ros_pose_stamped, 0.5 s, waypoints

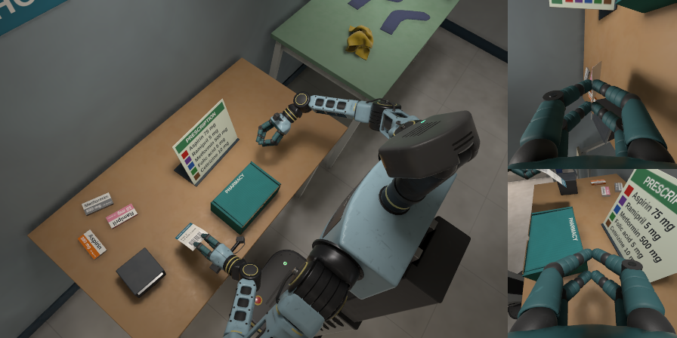R 499 -224 971, 22 79 -58, 96 -27 0, 0, tips 18 -6 131, 19 7 131, -19 5 131, -19 -8 130. L 407 225 970, 91 -3 -41, -41 -6 -91, 0, tips 19 5 130, 19 -6 131, -19 -7 130, -19 4 130. Base. Camera 164 454 2105, 22 -43 -88, -78 -62 11
right_pose: {position: {x: 0.4987, y: -0.2243, z: 0.9709}, orientation: {x: -0.708, y: -0.535, z: -0.367, w: 0.279}}
right_gripper: {position: 0.0000}
right_thumb: {thumb_x: 0.0185, thumb_y: -0.0064, thumb_z: 0.1307}
right_index: {index_x: 0.0186, index_y: 0.0065, index_z: 0.1308}
right_middle: {middle_x: -0.0186, middle_y: 0.0047, middle_z: 0.1306}
right_ring: {ring_x: -0.0186, ring_y: -0.0083, ring_z: 0.1304}
left_pose: {position: {x: 0.4068, y: 0.2253, z: 0.9704}, orientation: {x: -0.605, y: 0.582, z: -0.405, w: 0.363}}
left_gripper: {position: 0.0000}
left_thumb: {thumb_x: 0.0190, thumb_y: 0.0055, thumb_z: 0.1299}
left_index: {index_x: 0.0186, index_y: -0.0059, index_z: 0.1308}
left_middle: {middle_x: -0.0186, middle_y: -0.0068, middle_z: 0.1304}
left_ring: {ring_x: -0.0186, ring_y: 0.0045, ring_z: 0.1303}
base: {forward: 0.0000, left: 0.0000, turn_left: 0.000}

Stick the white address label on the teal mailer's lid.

right_pose: {position: {x: 0.4985, y: -0.2246, z: 0.9709}, orientation: {x: -0.708, y: -0.535, z: -0.368, w: 0.279}}
right_thumb: {thumb_x: 0.0185, thumb_y: -0.0039, thumb_z: 0.1298}
right_index: {index_x: 0.0186, index_y: 0.0025, index_z: 0.1290}
right_middle: {middle_x: -0.0186, middle_y: 0.0003, middle_z: 0.1293}
right_ring: {ring_x: -0.0186, ring_y: -0.0044, ring_z: 0.1289}
left_pose: {position: {x: 0.3977, y: 0.1102, z: 0.9785}, orientation: {x: -0.616, y: 0.574, z: -0.399, w: 0.363}}
left_thumb: {thumb_x: 0.0190, thumb_y: -0.0025, thumb_z: 0.1261}
left_index: {index_x: 0.0186, index_y: 0.0097, index_z: 0.1227}
left_middle: {middle_x: -0.0186, middle_y: 0.0071, middle_z: 0.1234}
left_ring: {ring_x: -0.0186, ring_y: -0.0097, ring_z: 0.1233}
